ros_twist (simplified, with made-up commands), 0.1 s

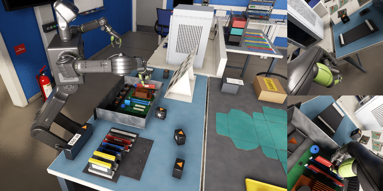R 491 -63 71, 8 -11 -99, 50 87 -6, 1, tips 14 39 125, 24 54 125, 6 56 125, -10 42 56, -22 42 51. L 349 401 193, 0 0 -100, -96 26 0, 15, tips 15 -26 124, 15 -68 125, 6 -43 74, -10 -40 66, -21 -39 59. Base. Camera 225 -1188 745, 19 81 -56, 98 -21 3

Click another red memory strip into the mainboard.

right_twist: {linear: {x: -0.006, y: -0.004, z: -0.002}, angular: {x: 0.00, y: 0.00, z: 0.00}}
right_gripper: {position: 0.000}
right_thumb: {thumb_x: 0.000, thumb_y: 0.000, thumb_z: 0.000}
right_index: {index_x: 0.000, index_y: 0.000, index_z: 0.000}
right_middle: {middle_x: 0.000, middle_y: 0.000, middle_z: 0.000}
right_ring: {ring_x: 0.000, ring_y: 0.000, ring_z: 0.000}
right_little: {little_x: 0.000, little_y: 0.000, little_z: 0.000}
left_twist: {linear: {x: 0.000, y: 0.000, z: 0.000}, angular: {x: 0.00, y: 0.00, z: 0.00}}
left_gripper: {position: 0.014}
left_thumb: {thumb_x: 0.000, thumb_y: 0.000, thumb_z: 0.000}
left_index: {index_x: 0.000, index_y: 0.000, index_z: 0.000}
left_middle: {middle_x: 0.000, middle_y: 0.000, middle_z: 0.000}
left_ring: {ring_x: 0.000, ring_y: 0.000, ring_z: 0.000}
left_little: {little_x: 0.000, little_y: 0.000, little_z: 0.000}
cmd_vel: {linear: {x: 0.000, y: 0.000}, angular: {z: 0.00}}
